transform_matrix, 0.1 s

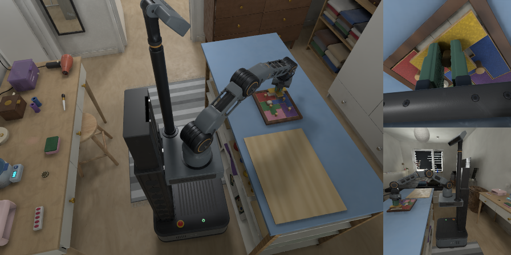R 590 323 65, 7 17 -98, 90 -44 -1, 13. Base. Camera -7 -612 1070, 5 59 -81, 99 -13 -3
matrix: 0.439 0.896 0.069 0.590 0.880 -0.445 0.167 0.323 0.180 -0.013 -0.984 0.065; gripper: 0.013
base: 0.000 0.000 0.000

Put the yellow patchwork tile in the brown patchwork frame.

matrix: 0.445 0.892 0.074 0.593 0.877 -0.451 0.168 0.326 0.184 -0.010 -0.983 0.052; gripper: 0.000
